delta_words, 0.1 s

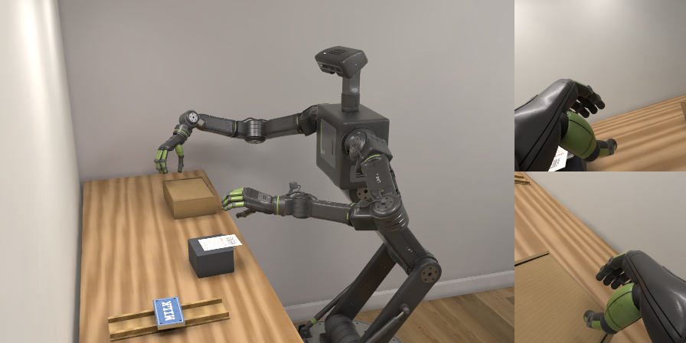R -331 709 2109, 4 94 -33, -72 -20 -66, 50, tips 15 14 124, 21 79 125, 3 79 126, -12 79 122, -27 81 109. L -88 711 1726, -77 56 30, 62 76 19, 50, tips 15 -14 124, 21 -79 126, 4 -79 125, -12 -79 122, -27 -82 109. Base. Camera 840, -1 32 95, 100 2 0

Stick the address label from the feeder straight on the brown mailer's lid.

R left 17 away 8 tipnear 1 ccw 5 tipleft 2 open 1t500500500i500500500m500500500r500500500l500500500 L right 25 down 3 near 43 tipnear 1 ccw 3 tipright 1i500500500m500500500r500500500l500500500 B500500500
